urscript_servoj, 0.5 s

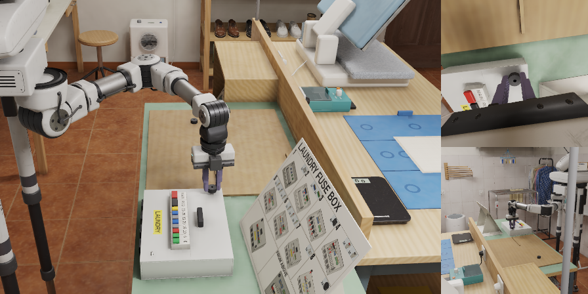R joints -50 93 88 116 86 90 -162, 678 -64 83, 1 0 -100, 99 10 1, 23. Torso joints 658. Base. Camera 555 -1221 881, 11 86 -50, 99 -10 4
servoj([-0.8693, 1.6280, 1.5301, 2.0231, 1.5078, 1.5779, -2.8294])
rq_move(201)
set_torso([0.658])
set_base([0.000, 0.000, 0.0000])

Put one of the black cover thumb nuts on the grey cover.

servoj([-0.8678, 1.6129, 1.5404, 2.0239, 1.5263, 1.5772, -2.2938])
rq_move(255)
set_base([0.000, 0.000, -0.0001])
